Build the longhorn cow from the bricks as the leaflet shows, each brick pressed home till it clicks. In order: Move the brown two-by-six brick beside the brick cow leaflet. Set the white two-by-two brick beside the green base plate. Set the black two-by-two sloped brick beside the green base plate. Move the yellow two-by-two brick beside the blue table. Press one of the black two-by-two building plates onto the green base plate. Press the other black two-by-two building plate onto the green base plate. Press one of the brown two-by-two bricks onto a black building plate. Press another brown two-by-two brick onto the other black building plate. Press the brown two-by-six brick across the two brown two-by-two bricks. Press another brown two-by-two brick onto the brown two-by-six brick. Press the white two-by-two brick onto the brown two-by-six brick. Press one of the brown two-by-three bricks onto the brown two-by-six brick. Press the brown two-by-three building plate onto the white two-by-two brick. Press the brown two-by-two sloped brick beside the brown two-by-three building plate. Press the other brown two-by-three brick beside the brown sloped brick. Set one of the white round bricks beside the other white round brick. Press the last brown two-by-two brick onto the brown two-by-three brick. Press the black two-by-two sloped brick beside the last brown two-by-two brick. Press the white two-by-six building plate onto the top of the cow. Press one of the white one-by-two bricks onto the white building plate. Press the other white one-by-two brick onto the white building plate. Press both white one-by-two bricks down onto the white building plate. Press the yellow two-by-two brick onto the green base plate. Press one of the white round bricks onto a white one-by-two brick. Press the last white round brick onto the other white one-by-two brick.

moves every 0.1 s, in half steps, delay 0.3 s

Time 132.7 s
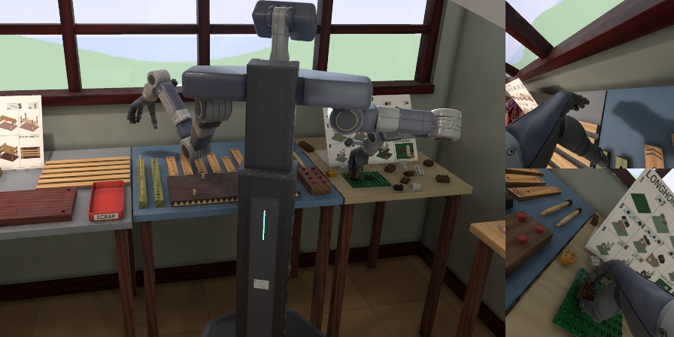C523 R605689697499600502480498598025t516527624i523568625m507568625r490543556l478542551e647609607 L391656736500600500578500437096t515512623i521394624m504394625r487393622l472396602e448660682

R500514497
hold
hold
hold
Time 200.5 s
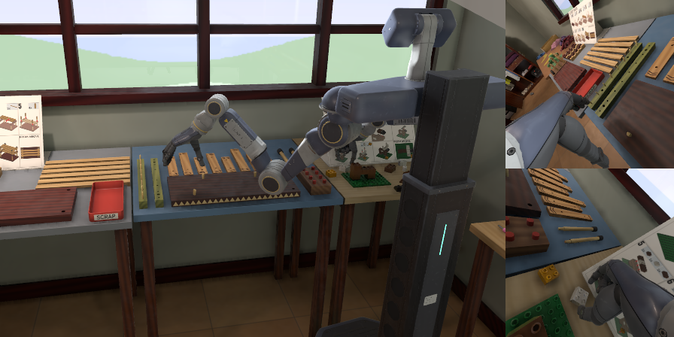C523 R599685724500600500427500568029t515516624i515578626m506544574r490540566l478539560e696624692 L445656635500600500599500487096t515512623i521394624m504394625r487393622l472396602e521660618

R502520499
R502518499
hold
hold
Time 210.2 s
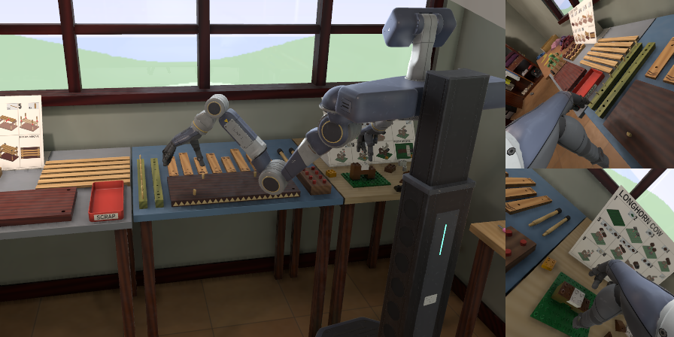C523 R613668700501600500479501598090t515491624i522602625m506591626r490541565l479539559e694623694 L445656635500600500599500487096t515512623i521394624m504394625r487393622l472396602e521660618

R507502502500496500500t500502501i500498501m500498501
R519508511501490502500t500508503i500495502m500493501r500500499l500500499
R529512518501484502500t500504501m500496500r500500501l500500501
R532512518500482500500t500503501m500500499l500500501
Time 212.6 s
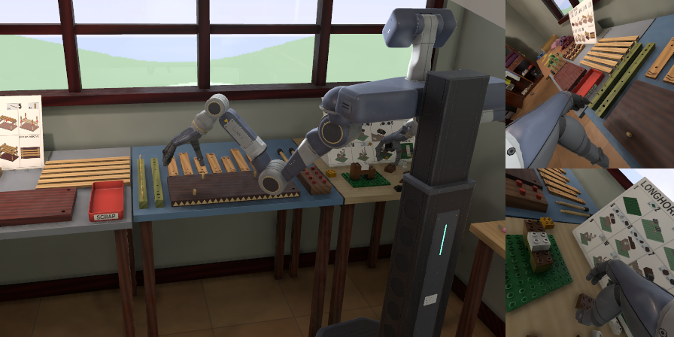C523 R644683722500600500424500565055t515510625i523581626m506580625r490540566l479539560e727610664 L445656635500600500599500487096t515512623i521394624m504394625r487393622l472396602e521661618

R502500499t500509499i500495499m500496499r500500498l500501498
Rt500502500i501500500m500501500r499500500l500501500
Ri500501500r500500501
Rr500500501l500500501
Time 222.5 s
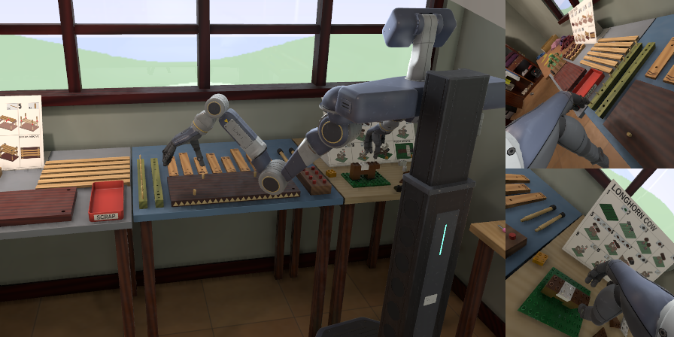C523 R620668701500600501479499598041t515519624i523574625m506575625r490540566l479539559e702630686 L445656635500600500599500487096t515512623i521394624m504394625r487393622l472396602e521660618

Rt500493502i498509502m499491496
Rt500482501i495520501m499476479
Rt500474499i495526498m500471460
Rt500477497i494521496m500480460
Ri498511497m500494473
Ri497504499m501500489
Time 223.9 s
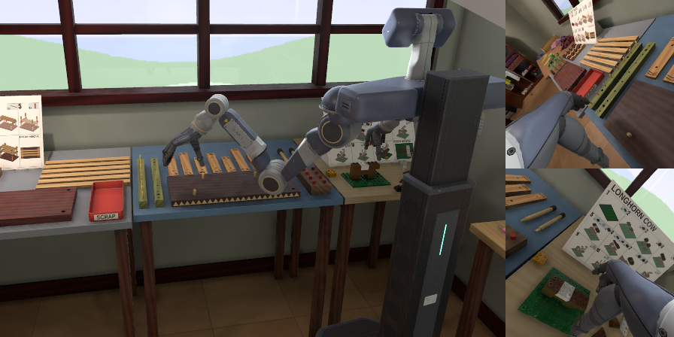C523 R621666701500600500477500597070t515489623i515605624m506544574r490540566l479539559e704629685 L445656635500600500599500487096t515512623i521394624m504394625r487393622l472396602e521660618

R530510496500482500500i500497501
R530512496500482500500t500505501i500495501
R530514496500482500500t500515502i500485502m500500498r500500498l500500498
R530512496500482500500t500505500i500495500m500500499r500501500l501500500
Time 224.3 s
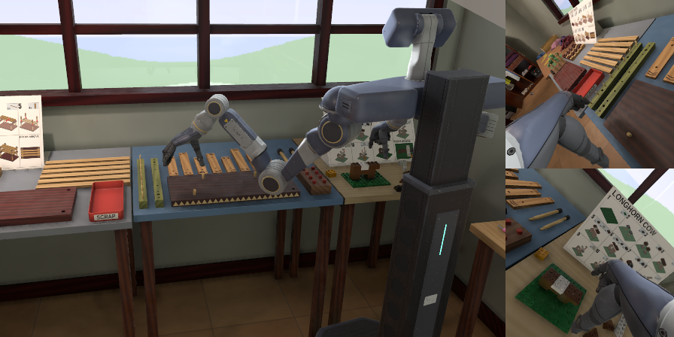C523 R627666701500600501465499594064t515493624i515600625m506544574r490540566l479539559e714629676 L445656635500600500599500487096t515512623i521394624m504394625r487393622l472396602e521660618

R530512496500482500500m500500501r500500501l500500501e539486446
R530512496498482501500t500504500i500496500m500499500r499500500l501500500
R530512499498482501500t500500499i500499499m500500501r500500501l500500501
R530512499500482500500t500502499i500498498
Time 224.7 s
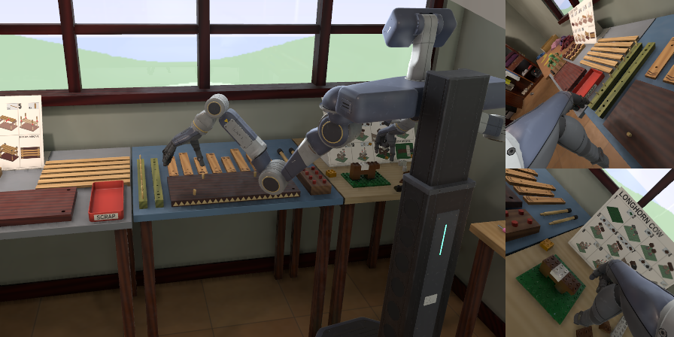C523 R633669700500600501452500588052t515501625i515593626m506544574r490541566l479539559e724628664 L445656635500600500599500487096t515512623i521394624m504394625r487393622l472396602e521660618

R530512496500482500500t500501498i500500497
R530512496500482500500t500504494i500496494
R530512496500482500500t500510499i500491500m500500499r500500498l500500499
R530512496500482500500t501518500i501483500m500500497r500500497l501500497
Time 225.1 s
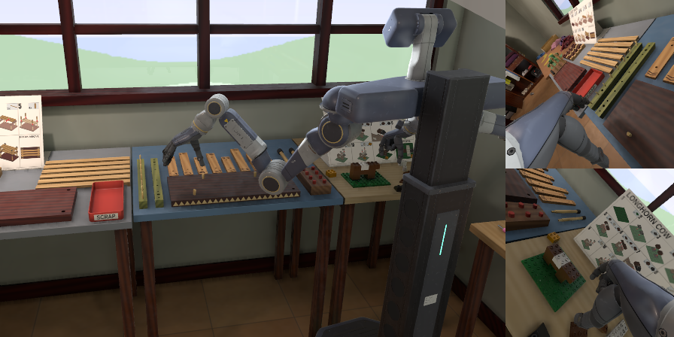C523 R640672700500600500440500580048t515504624i515589624m506543575r490540567l479539560e730624652 L445656635500600500599500487096t515512623i521394624m504394625r487393622l472396602e521660618

R530512496500482500500t500500498i500498494m500500499r500499500l500500499
R530512496500482500500t500496493m500500501r500500501l500500501
R529514498500482500500t499493493i499507492
R529520498500482500500t499500492i500500493
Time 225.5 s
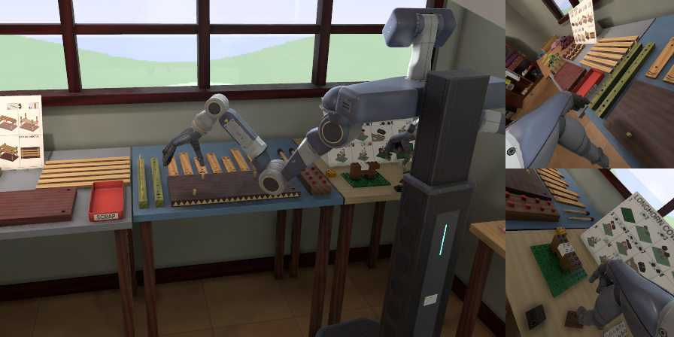C523 R646675699500600500430500571028t516517622i516576621m506544573r490540565l479539558e733620643 L445656635500600500599500487096t515512623i521394624m504394625r487393622l472396602e521660618

R530526496500482500500t500504492i501497493
R528536496500482500500t501505492i501496495e502502483
R523548497500484500500t501505495i501497498e501506492
R516548498500490500500t500503500i500496499m500500499r500500499l500500499e501496504
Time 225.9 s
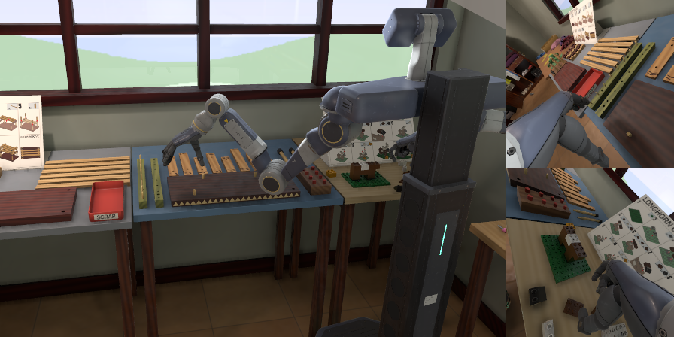C523 R653679699500600500421500561034t515512612i516580610m506544574r490540566l478539560e735617637 L445656635500600500599500487096t515512623i521394624m504394625r487393622l472396602e521660618

R509538498500496500500t500508500i501491497m500500497r500500497l501500497e502492509
R503522498t500500499i500500499m500500501r500500501l501500500e499498508
R500508497m500500501r500500501l500500501e498500507
R500502497t500497499
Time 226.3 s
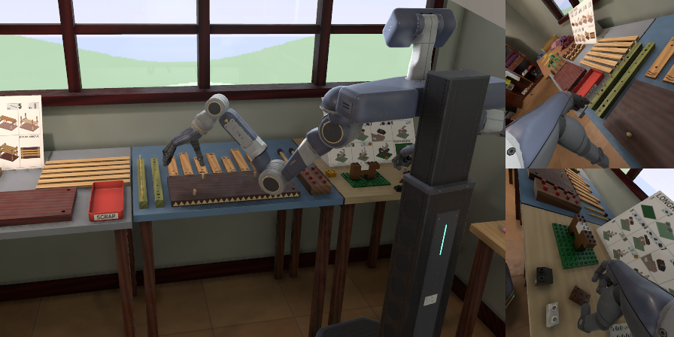C523 R657689699500600499416500554025t516518608i516574607m506544573r490540565l479539559e735617636 L445656635500600500599500487096t515512623i521394624m504394625r487393622l472396602e521660618

hold
hold
hold
R500512500
R501524502501498502500
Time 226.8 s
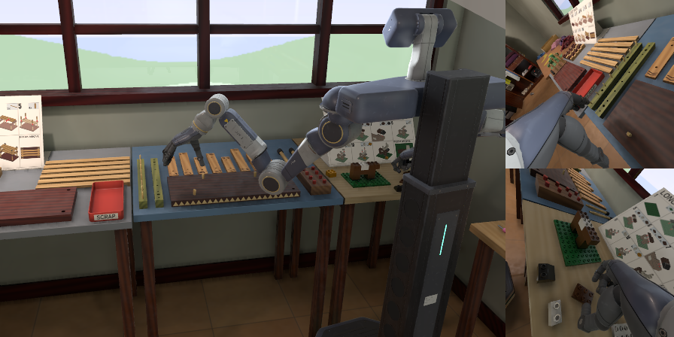C523 R657691699500600499416500554028t516517607i516576607m506544574r490540566l478539560e735617637 L445656635500600500599500487096t515512623i521394624m504394625r487393622l472396602e521660618

R503526500
R502522499
R500520497
R500518497
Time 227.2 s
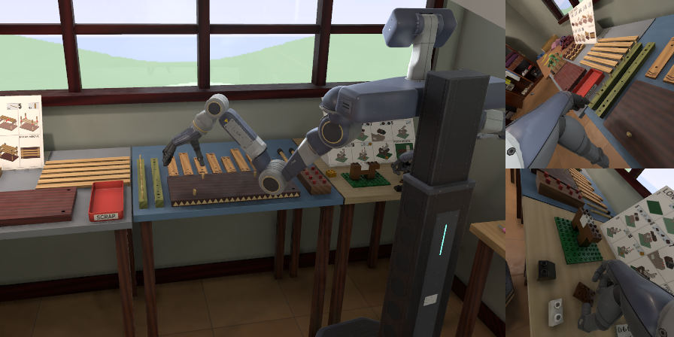C523 R657695699499600500416500554028t516517607i516576607m506544574r490540566l478539560e734620637 L445656635500600500599500487096t515512623i521394624m504394625r487393622l472396602e521660618

R502510499
hold
Rt501505500i500496501
hold
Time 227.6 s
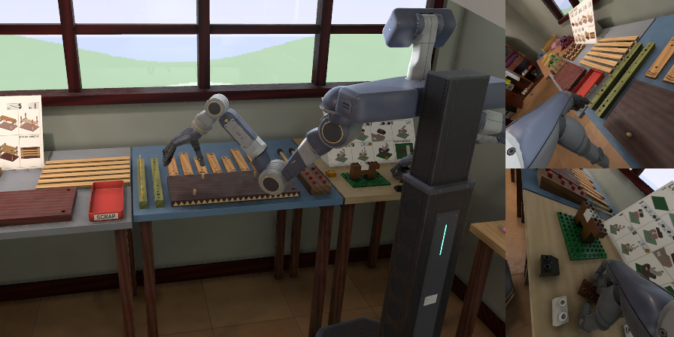C523 R657698699499600500416500554028t516517607i516576607m506544574r490540566l478539560e734622637 L445656635500600500599500487096t515512623i521394624m504394625r487393622l472396602e521660618

Rt501505500i501495501
Ri500495500
Ri501495500
Rt500501500i501495500
Rt499496500i500495500
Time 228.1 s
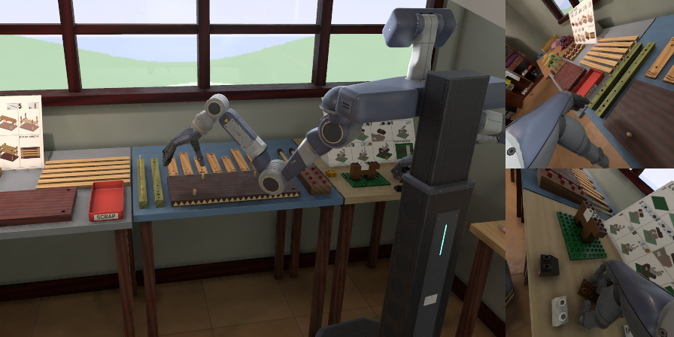C523 R657698699499600500416499554020t517522607i517572608m506544574r490540566l478539560e734622637 L445656635500600500599500487096t515512623i521394624m504394625r487393622l472396602e521660618

Rt500499500i499500500
Rt500503499i500499499m500500499r500500499l501500499
Rt500506499i500497499m500500497r500500497l501500497
hold
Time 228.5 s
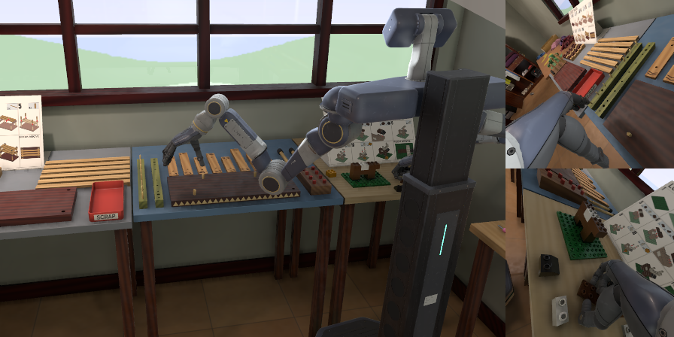C523 R657698699499600500416500554019t517521607i517566608m506544574r490540566l478539560e734622637 L445656635500600500599500487096t515512623i521394624m504394625r487393622l472396602e521660618

R499500498m500500497r500500497l501500497
Ri501496499m500500497r500500497l500500498
Rm500500497l500500498
Rm500500497r500500497l500501498
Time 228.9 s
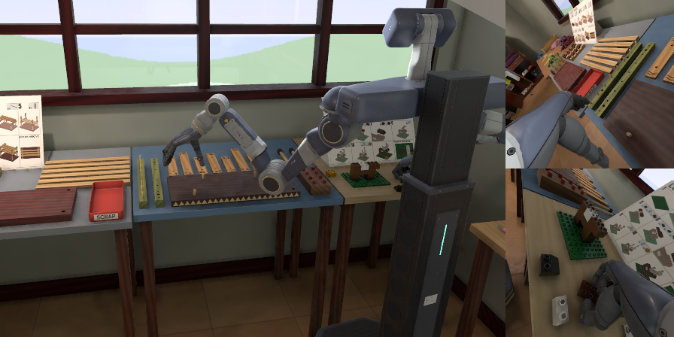C523 R657698699499600500416500554016t517524606i517567607m506544571r490540563l479539557e734622637 L445656635500600500599500487096t515512623i521394624m504394625r487393622l472396602e521660618

R500498497
R502480499m500500497r500501498l500501498e502484503
R500456500e507452512
R492430499502504499500e506428521
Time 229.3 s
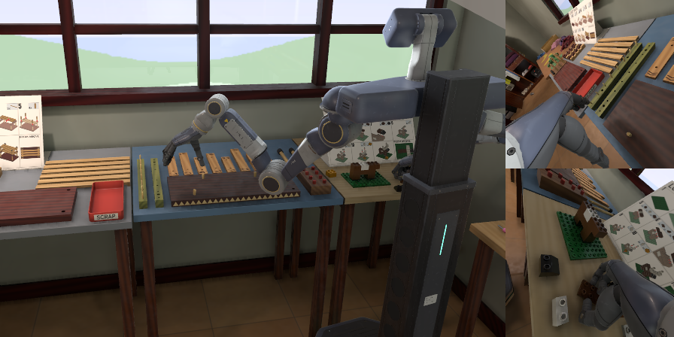C523 R657698699499600500416500554016t517525607i518567608m506544568r490540560l479540554e734622637 L445656635500600500599500487096t515512623i521394624m504394625r487393622l472396602e521660618

R480416498500510500500m500501499r499501499l500501499e502432519
R458422498500518500500e498460527
R436438497500528500500
R423462497500536500500
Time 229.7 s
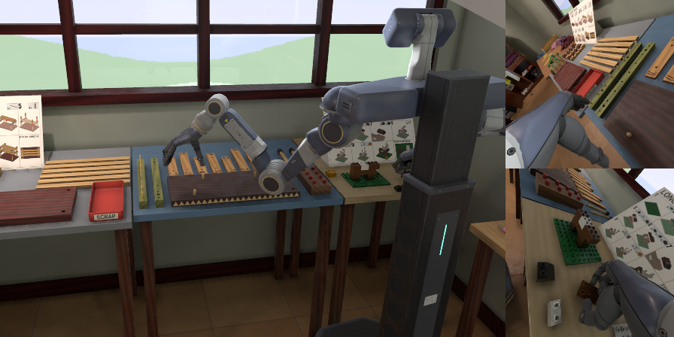C523 R655687699500600500417500556016t517525607i518567608m506544565r490541558l479540553e735609640 L445656635500600500599500487096t515512623i521394624m504394625r487393622l472396602e521660618

R415482499498540501500
R408490499498544501500
R402494499501548502500
R400496500503550500500e370572641
